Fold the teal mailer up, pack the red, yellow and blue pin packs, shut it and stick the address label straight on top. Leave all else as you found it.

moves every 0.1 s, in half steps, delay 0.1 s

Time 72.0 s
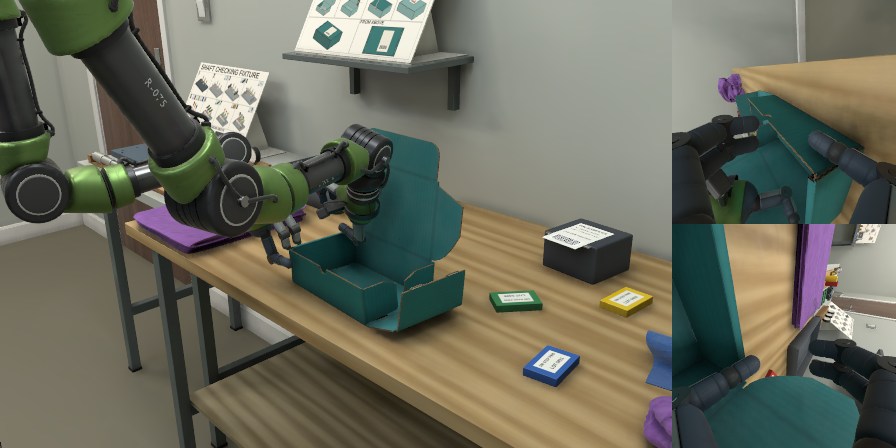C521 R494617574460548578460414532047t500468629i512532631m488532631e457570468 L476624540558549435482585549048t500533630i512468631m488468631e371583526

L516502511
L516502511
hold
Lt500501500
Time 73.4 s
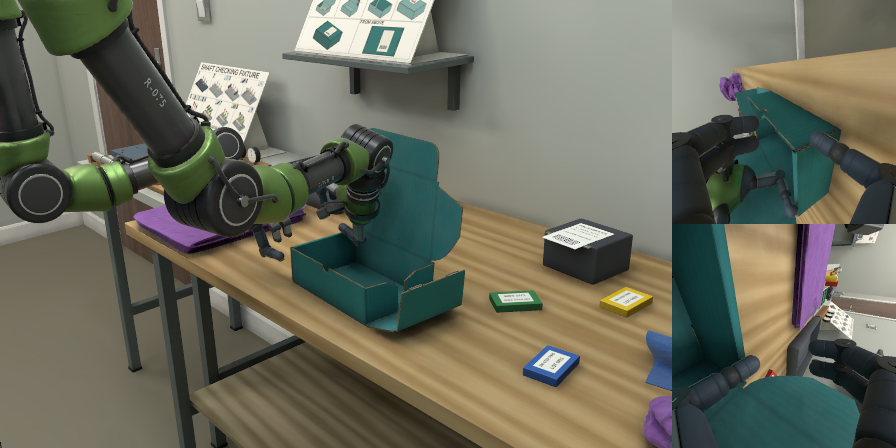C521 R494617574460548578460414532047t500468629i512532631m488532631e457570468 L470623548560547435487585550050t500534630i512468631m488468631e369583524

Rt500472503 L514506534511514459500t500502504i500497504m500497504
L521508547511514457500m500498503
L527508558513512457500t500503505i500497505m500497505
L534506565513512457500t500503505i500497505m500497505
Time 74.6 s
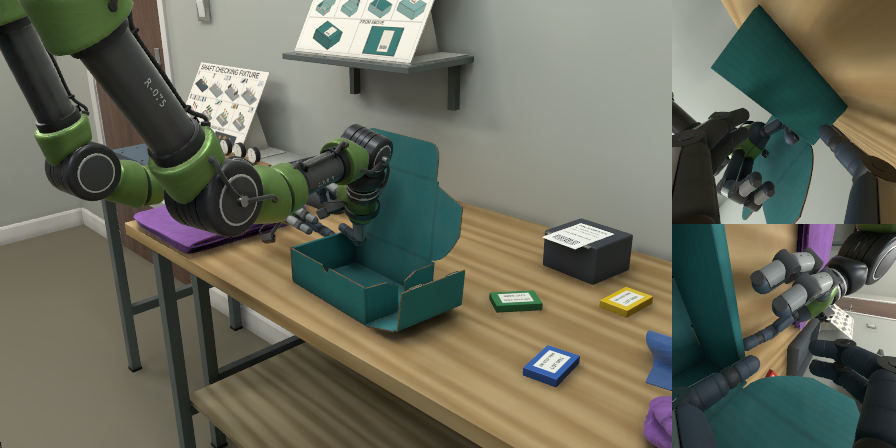C521 R494617574460548578460414532047t500468629i512532631m488532631e457570468 L490625572565516426556557561078t500548645i512454647m488453647e387579543

L549502487
R497528494 L528502475
L519502472
L508502476500500500500
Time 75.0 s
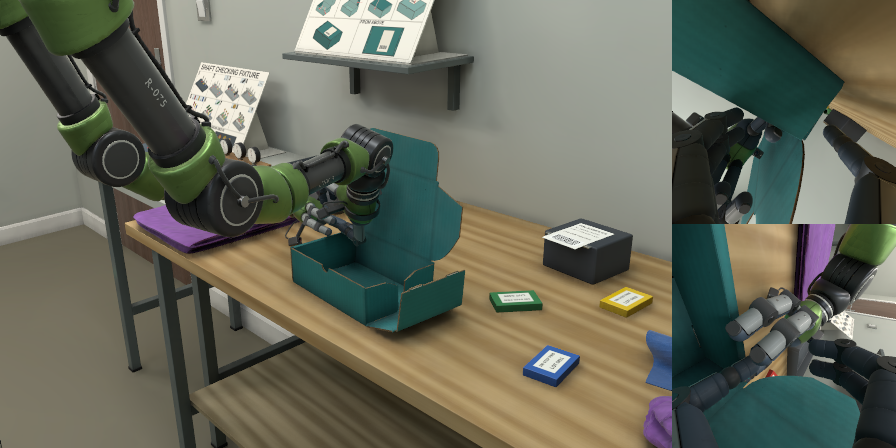C521 R494617574460548578460414532047t500468629i512532631m488532631e457571468 L500625571564511424564547561087t500553645i512448647m488449647e395576549

L499502484
L492502489
L490500490
L488502490
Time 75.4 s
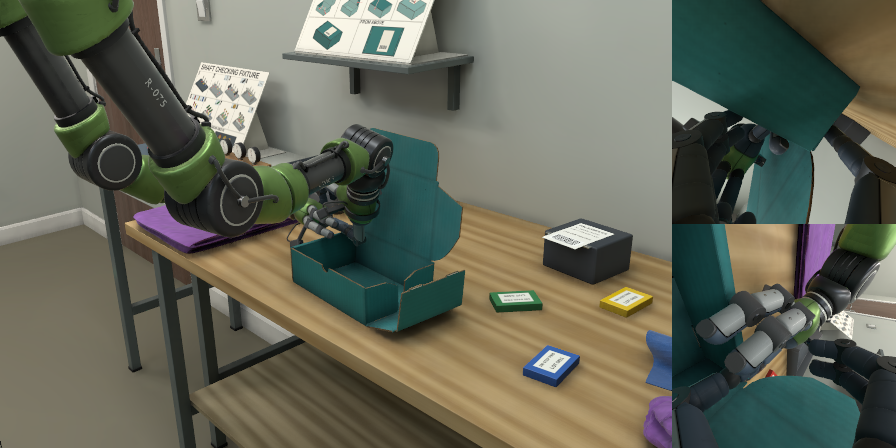C521 R494617574460548578460414532047t500468629i512532631m488532631e457571468 L500625567564511424564547561088t500553645i512448647m488449647e393577546

L488502492
L493502495
L495502497
hold
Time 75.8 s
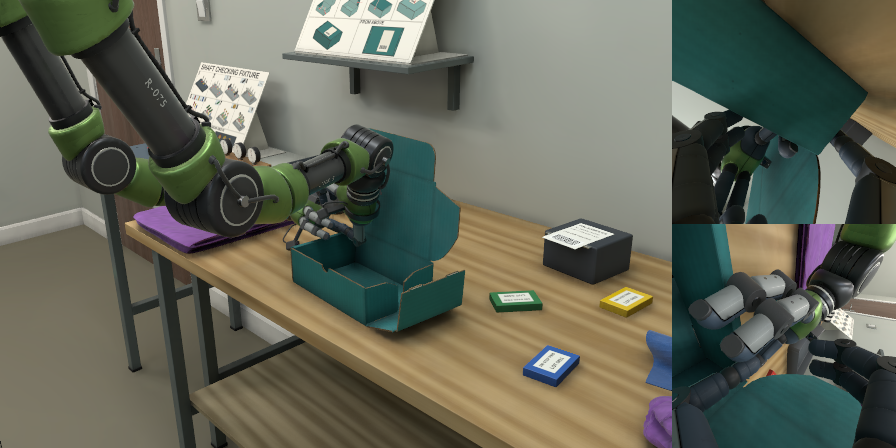C521 R494617574460548578460414532047t500468629i512532631m488532631e457571468 L498625566564511424564547561089t500554645i512448647m488449647e392578545

hold
Lt500497501
hold
hold
R497530494 L498502498
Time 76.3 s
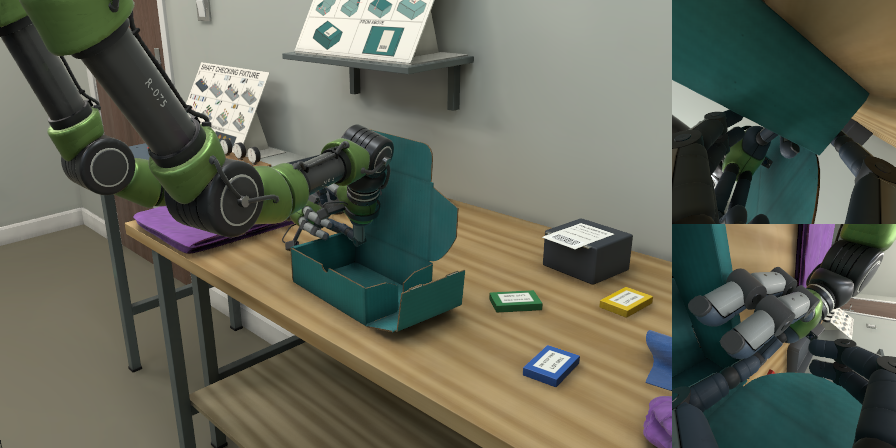C521 R494617574460547578460414532047t500468629i512532631m488532631e457571468 L498625566564511424564547561089t500554646i512448647m488449647e391578544

Lt500496500
R497532494t500472503
hold
L500504498t500496500
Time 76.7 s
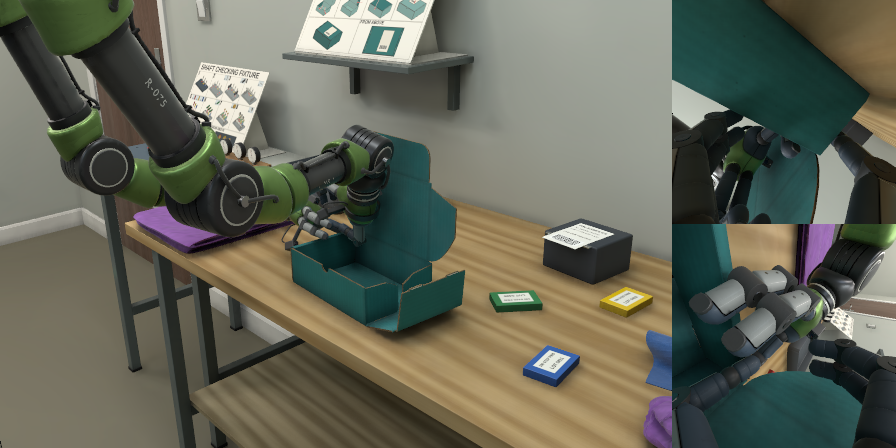C521 R494617574460547578460414532047t500468628i512532631m488532631e457570468 L498624566564511424564547561089t500554646i512448647m488449647e391578544

hold
Lt500495500
L500502498
hold
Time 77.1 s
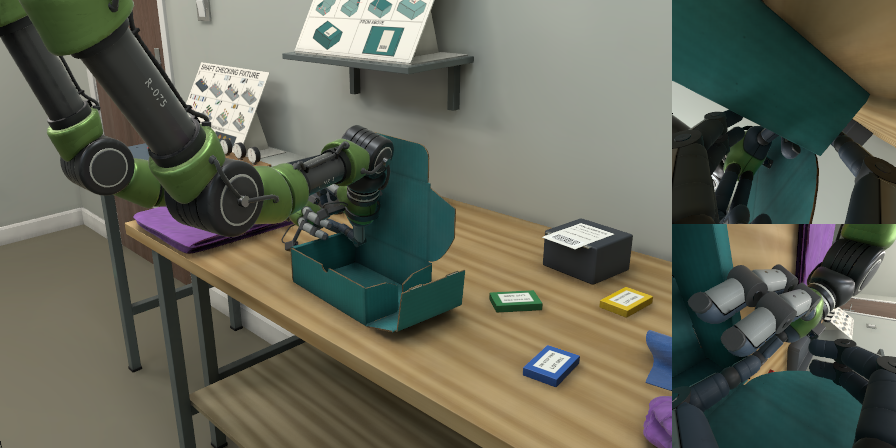C521 R494617574460548578460414532046t500469628i512532631m488532631e457570468 L498625565564511424564547561088t500554645i512448647m488449647e391578544

hold
R495532497
R494534499
Lt500495500
R494534499 Lt500495501
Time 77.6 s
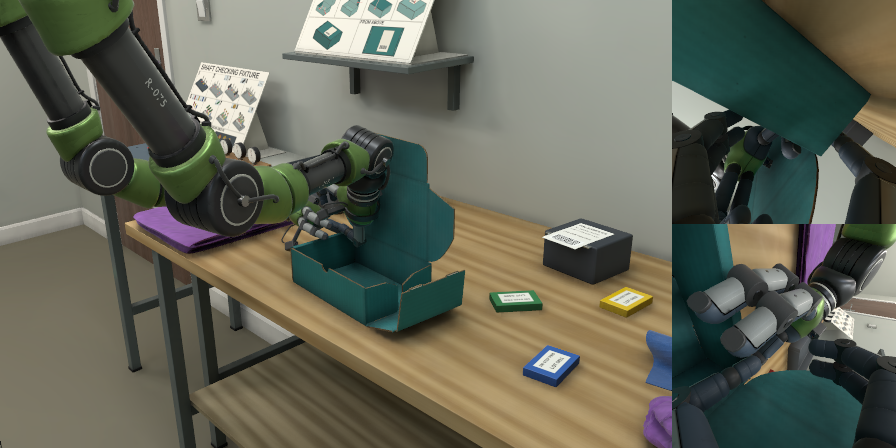C521 R494617574460548578460414532046t500469628i512532631m488532631e457570468 L498624565564511424564547561089t500554645i512448647m488449647e391578544

Lt500494501
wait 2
R493514497
R495498497
R495496497
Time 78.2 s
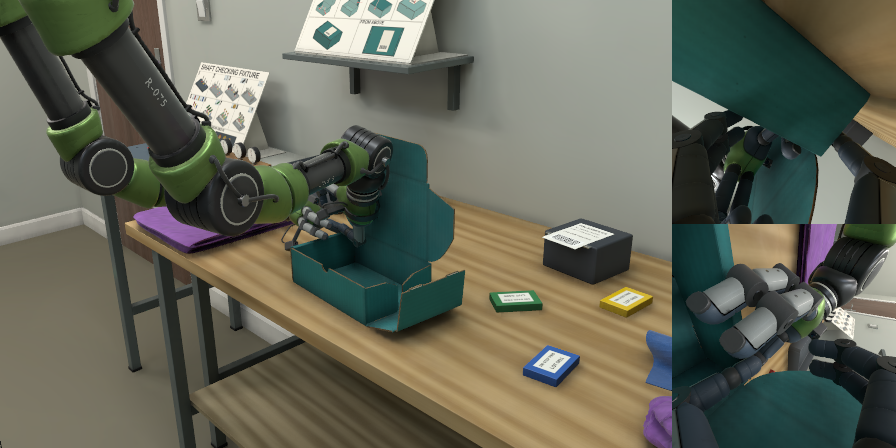C521 R494617574460548578460414532046t500469628i512532631m488532631e457570468 L498625565564511424564547561088t500553646i512448647m488449647e391578544

hold
Rt500478502
Rt500481502
Rt500482502
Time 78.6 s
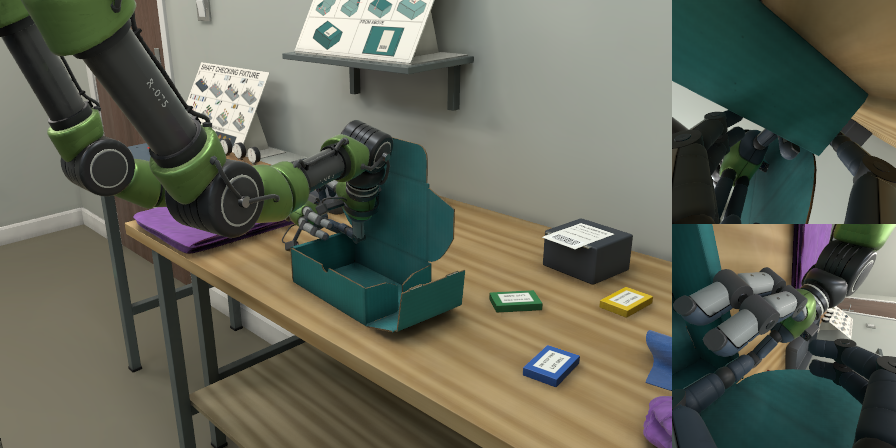C521 R493615574459547578461414532054t500460631i512532631m488532631e457571468 L498625566564511424564547561087t500552646i512448647m488449647e391578544

Rt500484502 Lt500496500
R499506494t500485502 Lt500497500
R501488494t500487502
R501480492t500488501
R501482494t500492500
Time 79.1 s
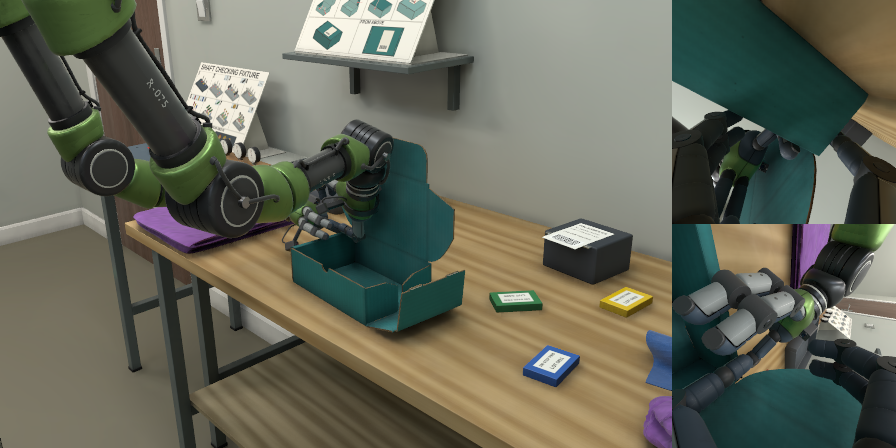C521 R494614574459547578461413532058t500457633i512532631m488532631e456571468 L498625566564511424564547561086t500552646i512448647m488449647e391579544

Rt500498499
Rt500508497 Lt500501500
Rt500510497 Lt500503500
Rt500509497
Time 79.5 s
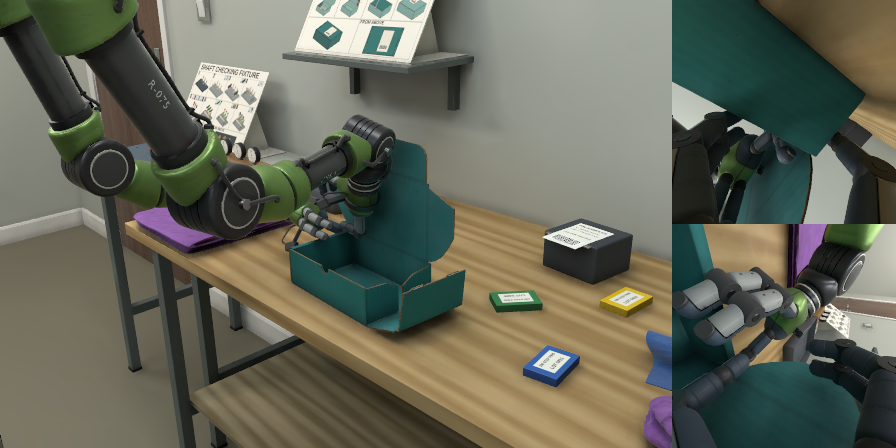C521 R494612574459546578462413531058t500457633i512532631m488532631e456571467 L498625565564511424564547561085t500550646i512448647m488449647e390579544

Rt500506498
hold
R497500496
R497498494
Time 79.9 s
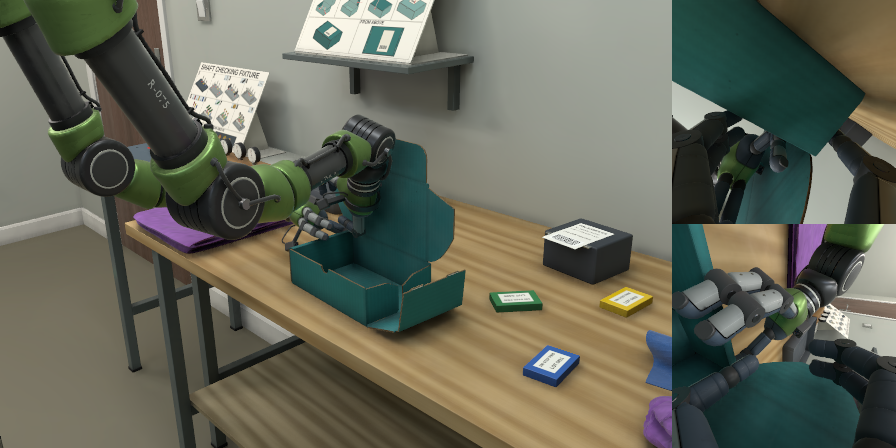C521 R494612574459546578462413531048t500467630i512532631m488532631e456571467 L498625565564511424564547561087t500552646i512448647m488449647e391579544

hold
hold
hold
R511488484 L497498515
R523476468 L493496530
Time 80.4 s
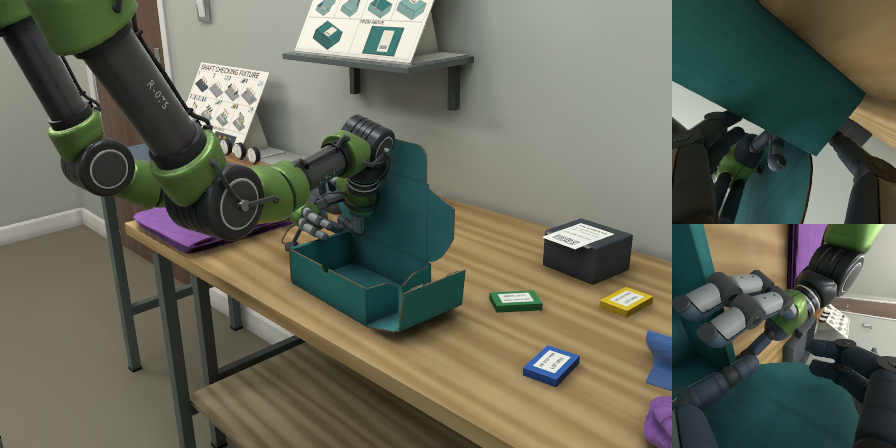C521 R494612573459546578462413531048t500467630i512532631m488532631e456571467 L498625566564511424564547561087t500552646i512448647m488449647e391578544

R531468456 L481494544
R532464450500500498500 L473494543500498502500
R530456438495500493500 L481496528506492511500
R527448426489500484500t500499501i500501501m500501501 L494498509510484523500
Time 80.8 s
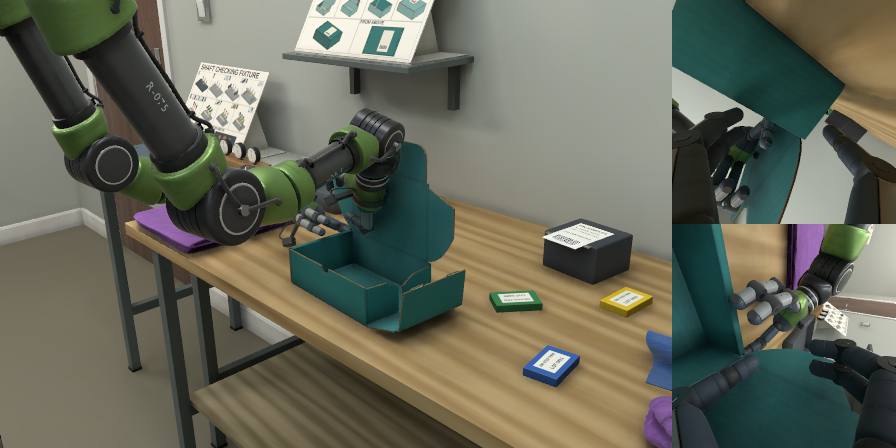C521 R498608567459547578461413531048t500467629i512532631m488532631e457572464 L496624572564511424564547561087t500552646i512448647m488449647e391578547

R528444418484500480500 L503500493514480532500
R531444413482500479500t500498502i500502502m500502502 L506500489515476536500
R538448414482500479500t500499502 L506502489515476536500
R544452415480500481500t500498503i500502503m500502503 L506504489516476536500t500501500m500499500
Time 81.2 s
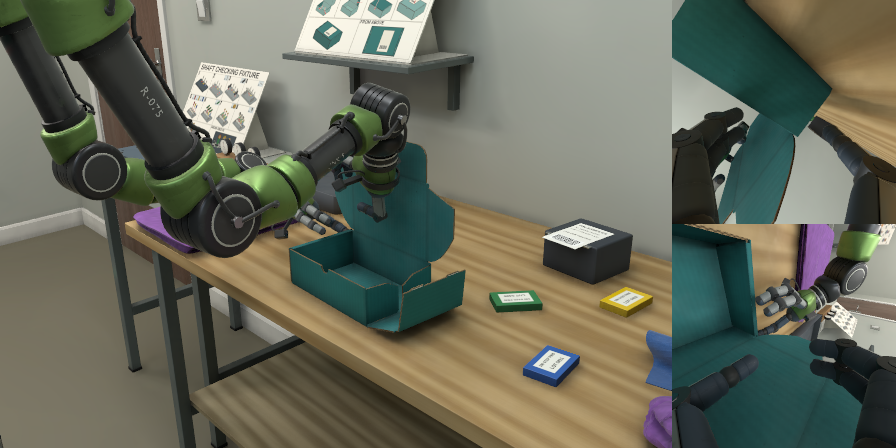C521 R503599554464556574453420538050t500466631i512533632m488533632e456574459 L495625573568527432549552570087t500552646i512448647m488449647e387580541

R550458418480500481500 L506504489516476536500
R554462417481502483500t500497504i500503504m500502504 L504506489515474536500
R559468418481502483500m500502503 L504506489515474536500
R561472418481502485500t500496505i500504505m500503505 L502506487515476536500t500501500i500499500m500499500
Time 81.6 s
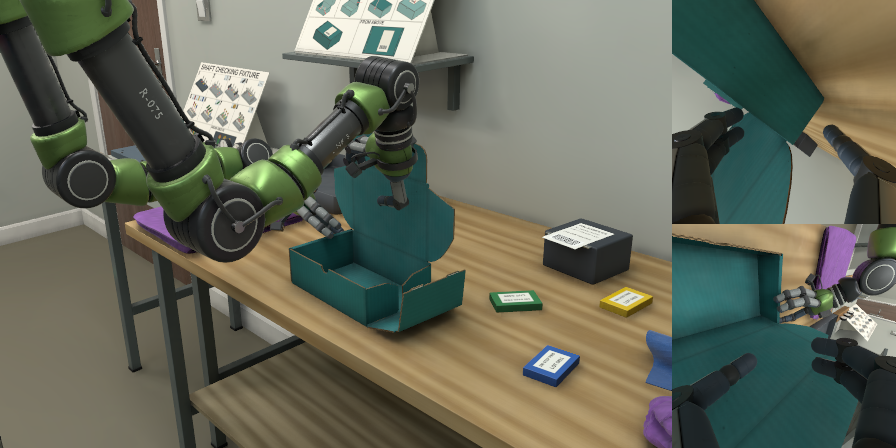C521 R513591538473569567444432548057t500463635i512536636m488536636e458574457 L497627571569550447523554581088t500553646i512448647m488448647e384581535

R563482418481502485500 L502508487515476536500
R565492417479502487500t500497505i500503505m500503505 L504508487515476536500
R565508419479504487500t500497505i500503505m500503505 L504510487516476536500i500499500
R562522424478504490500t500497505i500503505m500503505 L503510485516476536500t500501500m500499500
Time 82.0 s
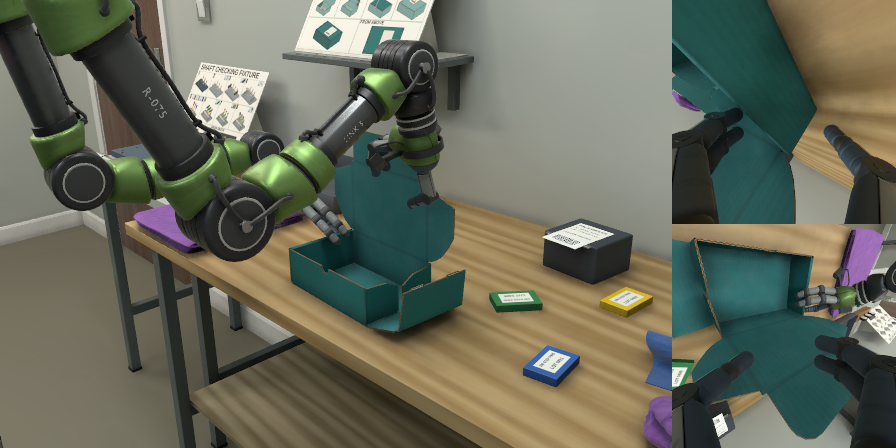C521 R523588525479577560440442554064t500459639i512540641m488540641e461573456 L497628570564566460503550587090t500554646i512448647m488447647e385581534

R555542431478504492500t500496504i500504504m500504504 L503510485515476536500i500499500
R544560439479504494500t500496503 L505510485515474536500i500499500m500499500
R530578450479504496500t500495501i500505501m500505501 L505514485515476536500m500499500
R514590463479504498500t500497501i500502501m500503501 L507514484515476536500t500501500i500499500m500499500
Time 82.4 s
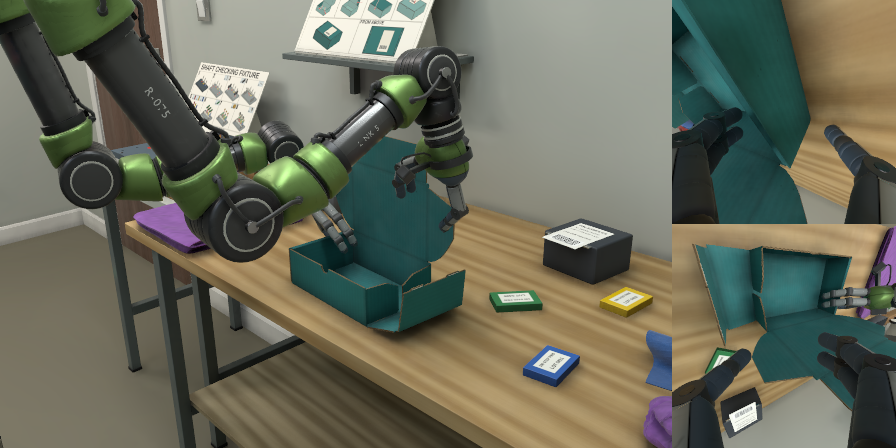C521 R534596512485586549438453563075t500453645i512546646m488545646e464573453 L498631567551583477477538589091t500555646i512447647m488447647e393579533

R498598476482504501500t500494500i500506500m500507500 L505514485515476536500i500499500m500499500
R487600486484504503500t500497500i500503500m500503500 L507514484513476536500t500502500i500498500m500499500
R477602494486504502500t500492500i500508500m500508500 L507516484513476536500m500499500
R471600499488502502500t500496500i500504500m500504500 L509516482513476536500m500498500
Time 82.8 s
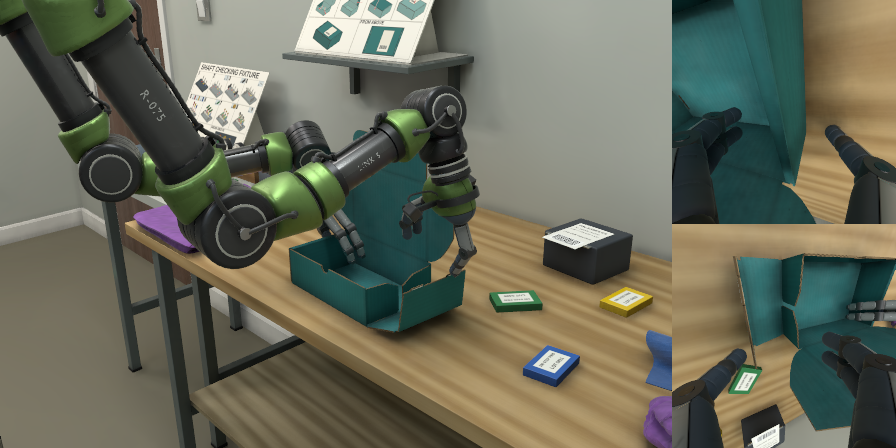C521 R535611507485590541440459569084t500449645i512550647m488550647e461574452 L499634565536593489460526588093t500555646i512446647m488446647e401577533

R464600504491502504500t500490500i500510500m500510500 L509518482515476538500i500499500
R463592507492502503500 L511516484514478534500
R472564505 L508510488510484525500
hold
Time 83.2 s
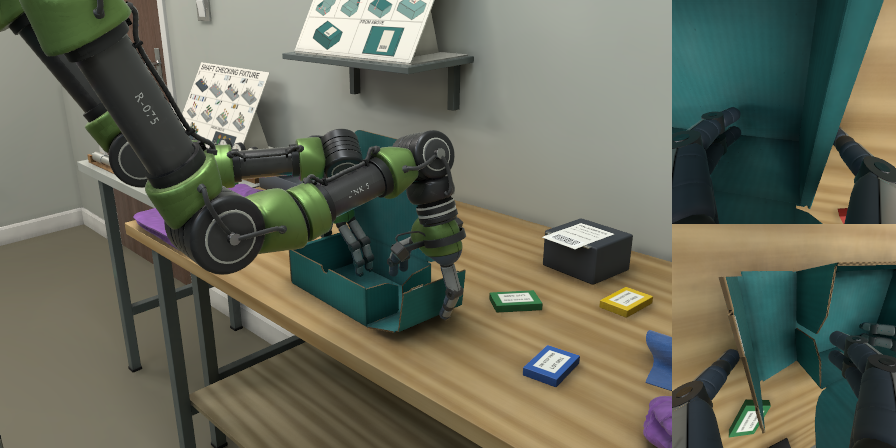C521 R529631508483592535442462572104t500439646i512560647m488560647e457576452 L500638563514599502442506581095t500556646i512445647m488444647e419568533

hold
hold
hold
hold
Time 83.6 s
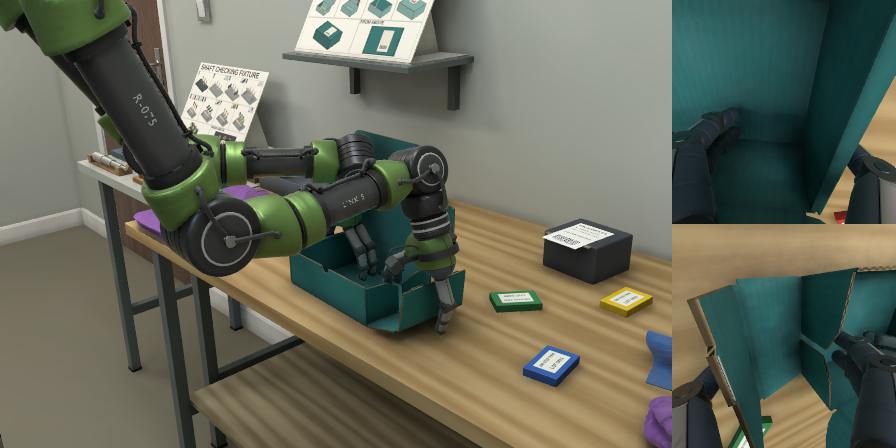C521 R528633508483592534442462572106t500438645i512561647m488561647e456576451 L501638562511599504440503580095t500556646i512445647m488444647e421567533

L498498500
hold
R498498502
hold
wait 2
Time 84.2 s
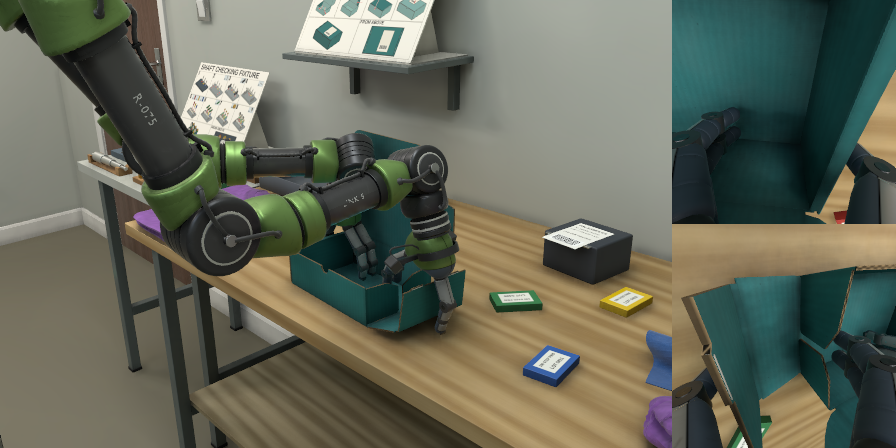C521 R528633508483592534442462572106t500438645i512561647m488561647e457576452 L501638562511599504440503580095t500556646i512445647m488444647e420567533

R494498503 L496508499
R491498508 L496516499
R488498512 L496524499
R488496514t500504500i500497500m500497500 L494528499500498500500
R490488514t500506501i500496501m500496501 L493530497
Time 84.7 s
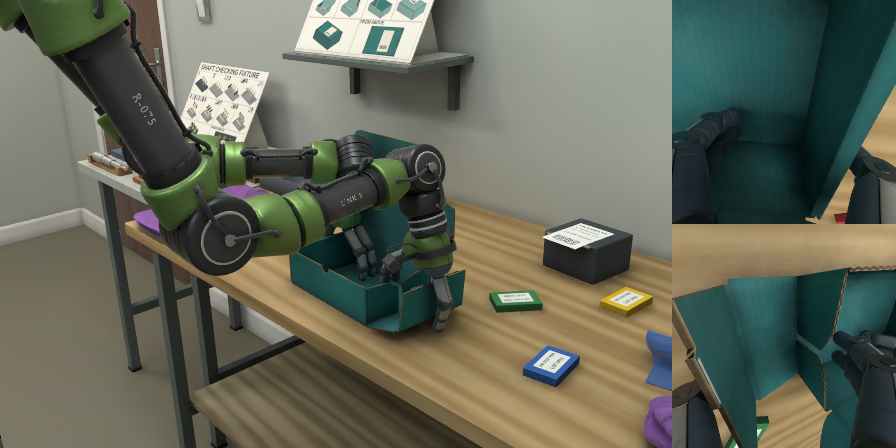C521 R527633509483592534442463572106t500438645i512561647m488561647e456576452 L501639562511599504440504580095t500557646i512445646m488444647e421567533

R490478514502498498500t500503500i500497500m500497500
R489472516t500504500i500498500m500497500 Li500499501
R485470517503500495500t500512501i500492501m500492501
R485470519507500495500t500520501i500487501m500487501 Li500498502
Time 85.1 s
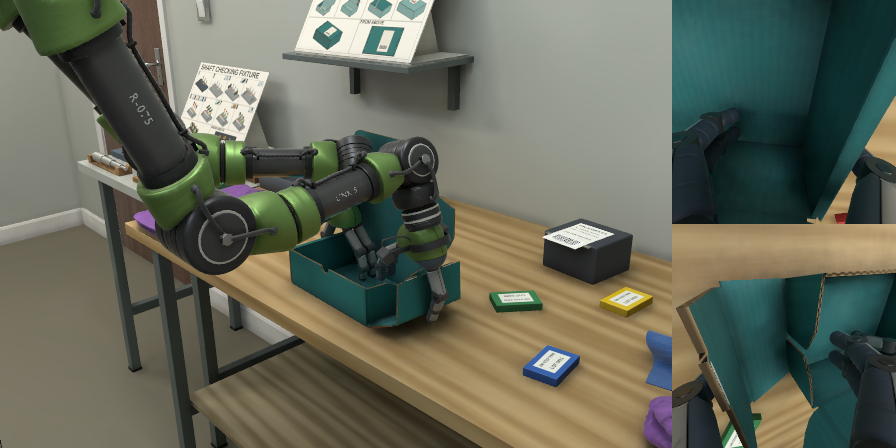C521 R525629512484592535441463572098t500441645i512557647m488557647e455576452 L501639562511599504440504580096t500558645i512445645m488444647e421567533

R483470519510500498500t500517501i500489501m500489501
R486470515519498505500t500493499i500504499m500505499
R490472510527496514500t500485499
R494472503534494520500t500484498 Li500497502
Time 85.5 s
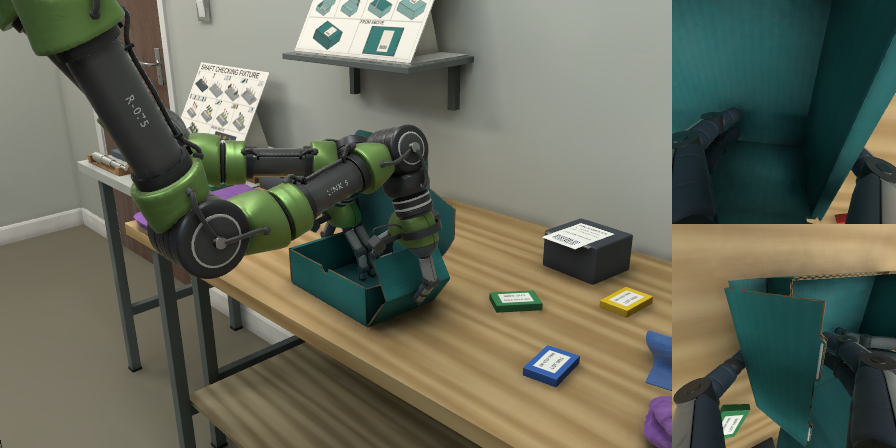C521 R522624515484589542441457568083t500450646i512550648m488550648e453577451 L501639562511599503440504580096t500557645i512445646m488444647e421567533

R496472501537492524500t500491498
R498472500539492526500
R500474500537492528500t500500499
R500478500537492528500t500503501
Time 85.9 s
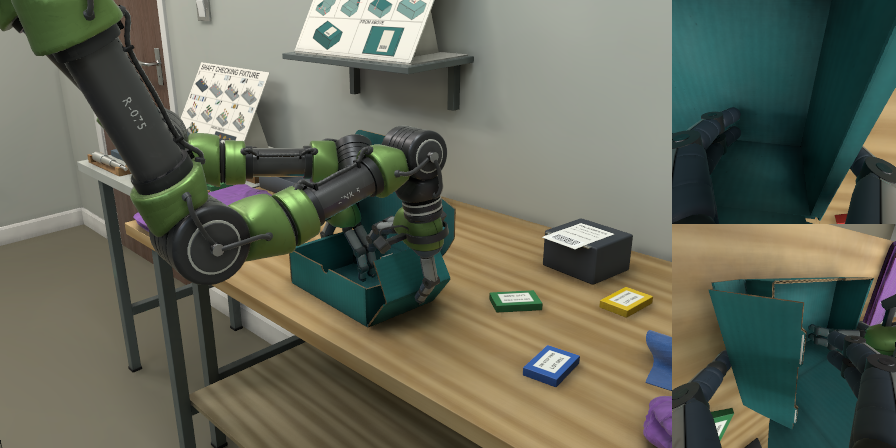C521 R521619515470575559446436554103t500435644i512555647m488556647e456577447 L501639562511599503440504580096t500557645i512445647m488444647e421567533

R502484498537492528500 Lt500499501i500496501
R502490498535494526500t500509502i500497500m500497500
R502494498531494523500t500513502i500493500m500493500
R502498500524496518500t500509502i500496500m500496500
